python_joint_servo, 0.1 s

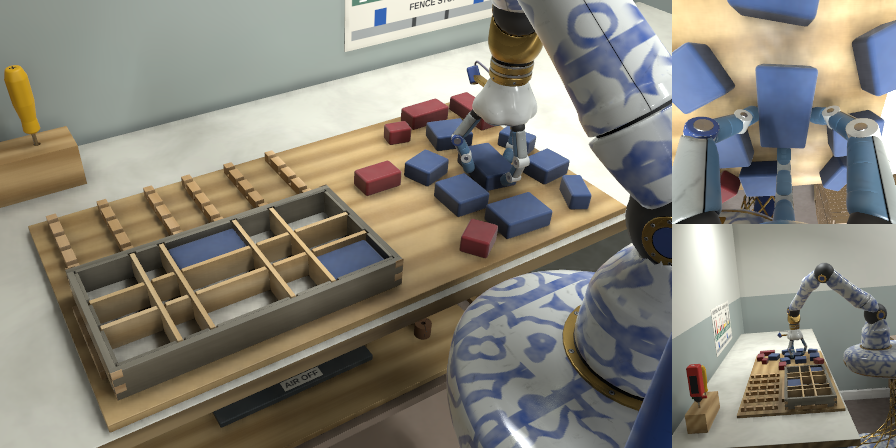R joints -15 45 -48 109 46 48 70, 470 -163 838, 0 0 -100, -61 -79 0, 56, tips 0 -38 146, 32 21 146, -27 16 145. Torso joints 506. Base. Camera -208 515 1427, 69 -40 -60, -50 -87 0
arm.servo_j([-0.265, 0.778, -0.846, 1.907, 0.795, 0.831, 1.214])
arm.gripper.move(0.056)
arm.move_thumb(0.000, -0.038, 0.146)
arm.move_index(0.032, 0.021, 0.146)
arm.move_middle(-0.027, 0.016, 0.145)
torso.move(0.506)
base.move(0.000, 0.000, 0.000)

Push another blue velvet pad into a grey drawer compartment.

arm.servo_j([-0.270, 0.770, -0.854, 1.907, 0.786, 0.838, 1.220])
arm.gripper.move(0.041)
arm.move_thumb(0.000, -0.025, 0.143)
arm.move_index(0.019, 0.009, 0.142)
arm.move_middle(-0.019, 0.011, 0.142)
